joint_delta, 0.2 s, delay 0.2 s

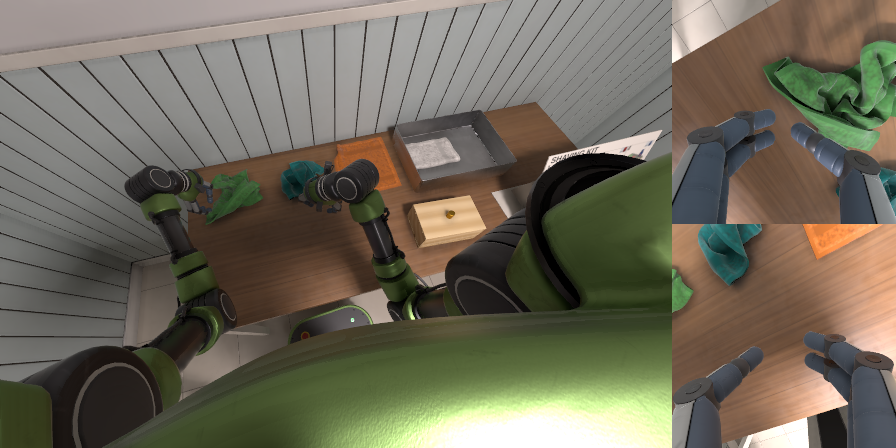R joints -15 -4 137 27 -92 135, 445 -84 213, 26 0 -97, -40 -91 -11, 39, tips 0 -29 145, 12 27 147, -12 28 147. L joints 10 17 98 27 -82 139, 614 269 129, 4 1 -100, 83 -56 3, 14, tips 0 15 144, 12 -17 145, -12 -16 145. Torso joints 701. Base. Camera 92 -18 835, 41 -13 -90, -31 -95 0

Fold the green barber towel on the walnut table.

R500500500500500500499t500501500i500500500m500499500 L525482454440585591505t500504502i500499501m500499501 B500500500
